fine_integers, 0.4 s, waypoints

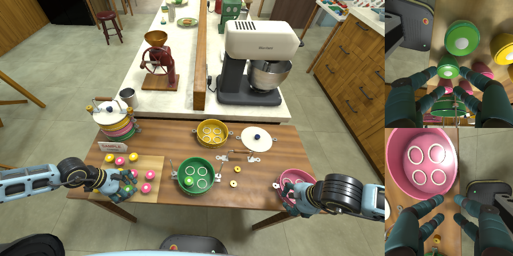R 292 -322 84, 17 -1 -98, -98 6 -17, 15, tips 19 -16 131, 19 16 131, -19 16 131, -19 -16 131. L 309 251 48, 12 -43 -90, 96 27 0, 33, tips 19 23 131, 19 -26 131, -19 -14 129, -19 15 129. Base. Head 4 53. Camera 126 5 683, 60 4 -80, 6 -100 0
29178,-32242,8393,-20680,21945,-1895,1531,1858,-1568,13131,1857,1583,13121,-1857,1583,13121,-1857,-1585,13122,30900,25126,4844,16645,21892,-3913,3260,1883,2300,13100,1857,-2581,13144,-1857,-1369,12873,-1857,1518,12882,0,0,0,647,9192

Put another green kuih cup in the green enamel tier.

29236,-32273,8313,-20677,21942,-1887,1663,1858,-1615,13140,1857,1586,13061,-1857,1587,13061,-1857,-1588,13061,31926,24898,8070,16613,21966,-3813,1790,1884,1705,12941,1857,-1489,12916,-1857,-1421,12899,-1857,1459,12847,-37,72,9,635,9176
